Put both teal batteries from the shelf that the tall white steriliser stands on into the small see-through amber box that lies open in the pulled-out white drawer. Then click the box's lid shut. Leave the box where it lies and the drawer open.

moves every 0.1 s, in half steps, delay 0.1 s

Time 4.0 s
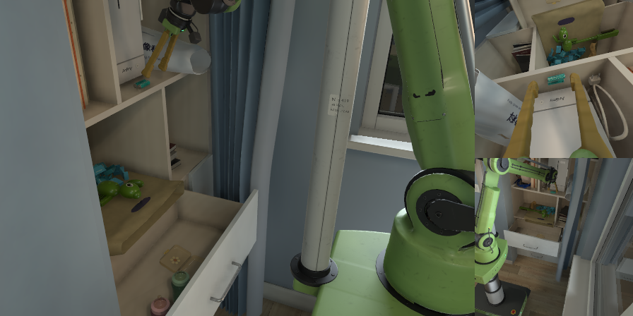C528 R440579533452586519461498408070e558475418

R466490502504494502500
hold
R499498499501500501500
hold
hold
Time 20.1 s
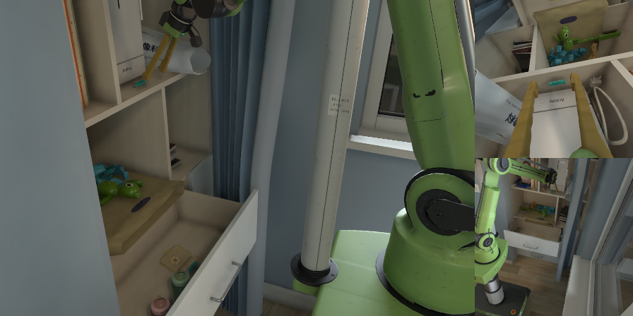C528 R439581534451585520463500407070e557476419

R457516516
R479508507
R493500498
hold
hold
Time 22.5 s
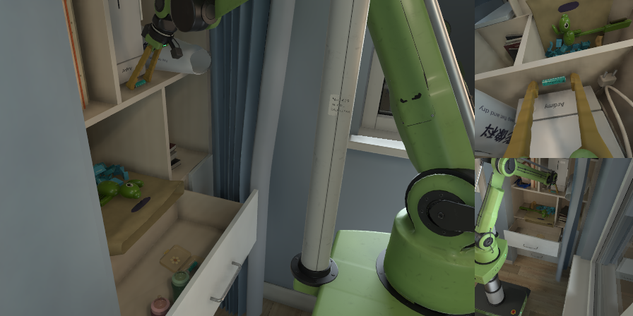C528 R427589538451585521461500408070e548482426

hold
hold
hold
hold
hold
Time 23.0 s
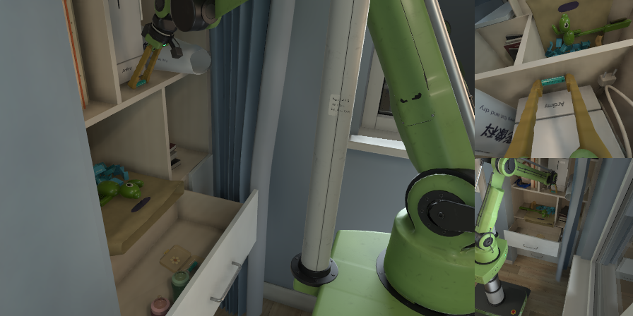C528 R427589538451585521461500408050e548482426

hold
hold
R506482494500500500504
R514468492
R537468481
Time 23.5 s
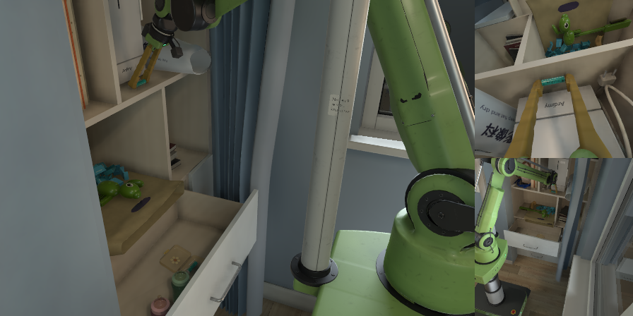C528 R428588538451585521461500408049e548482426

R557478473501502501500
R579488464503502503500
R592500457
R589524454500502500500
R580548454
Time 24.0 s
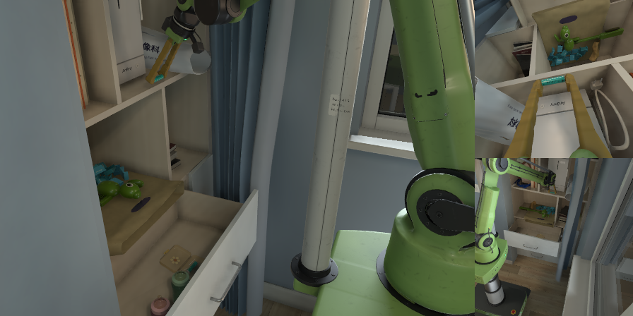C528 R447584530450583522460500408049e563472413

R558574459497502491500
R536592463493502484500
R516602468491502481500
R511606471492502483500
R509608472492502486500
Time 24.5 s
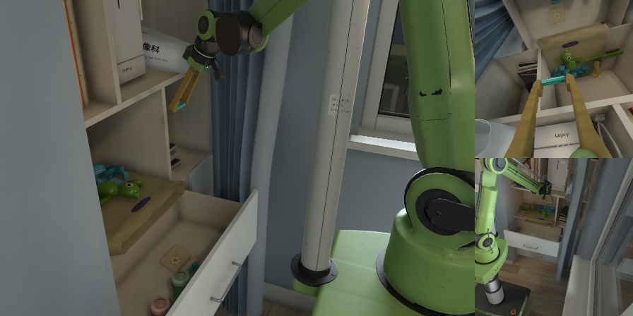C528 R459604521456587521458500409049e562473415

R509606472492502486500
R511604473493502487500
R509604472493500487500
R509606472493500484500
R509604472493502484500
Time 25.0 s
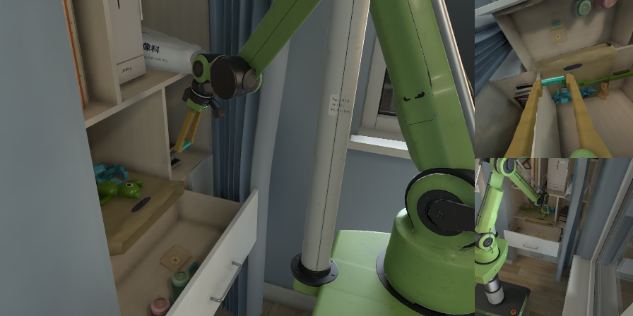C528 R462633514466593516457500410049e550481426

R509604472492502486500
R509604472492502486500
R511606473492502483500
R511604473491502481500
R511604473491502481500
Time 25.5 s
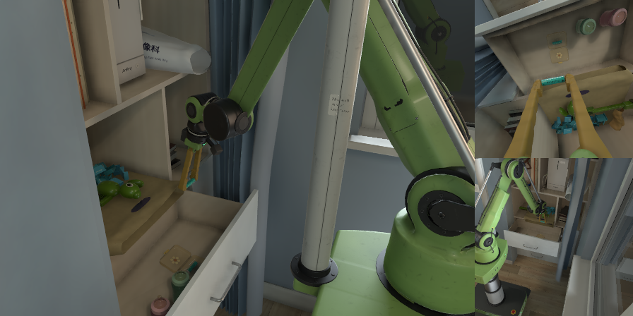C528 R465662507479597511455501411049e534495439

R509606475489500480500
R509604475488500478500
R511604476486500477500
R511606476488502476500
R509604475488502476500
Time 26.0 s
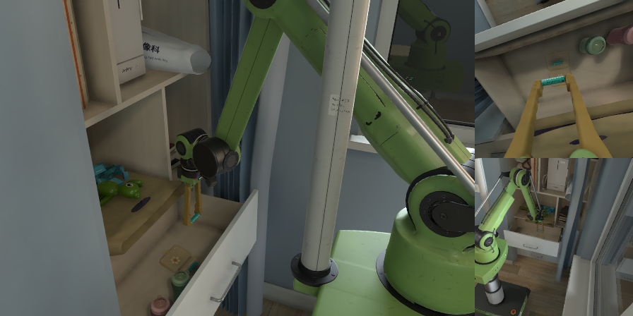C528 R468691501497600502455500411049e518516450

R509604478488500476500
R508600482488500478500
R505592487
R502584493
R500566497500500500500
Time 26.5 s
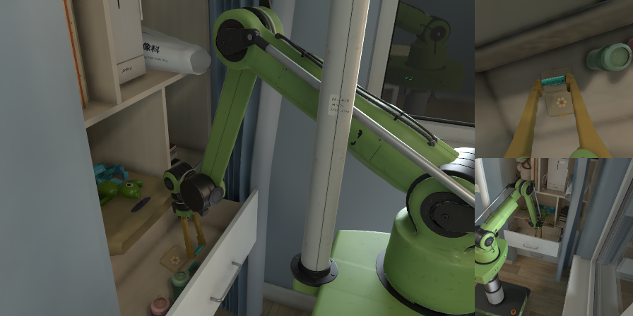C528 R470721496516598492454500411049e504546458

R500550497
R500526497
R499508499
hold
hold
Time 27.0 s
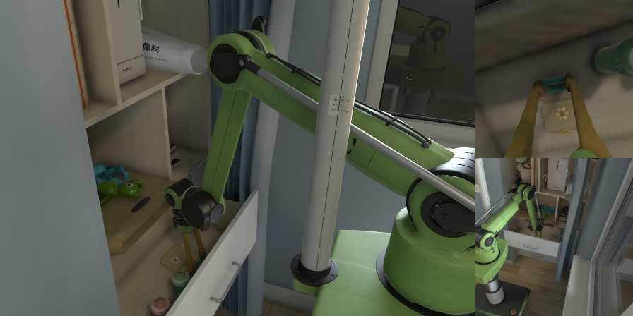C528 R470730496515598492454500411049e503553460

hold
hold
R500498500
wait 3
R496510498
R493520498
R496522498
R499518499
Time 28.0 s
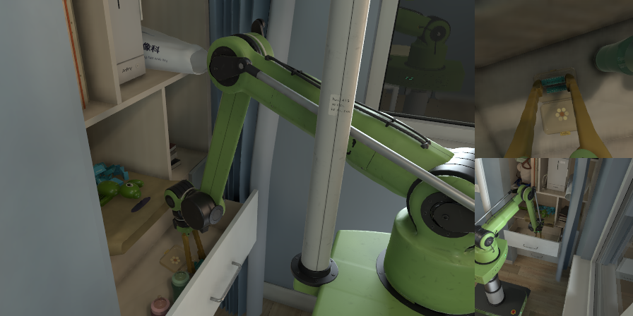C528 R469733496516598492454500411049e502556460

R499516499
R499512499
R500506497
hold
hold
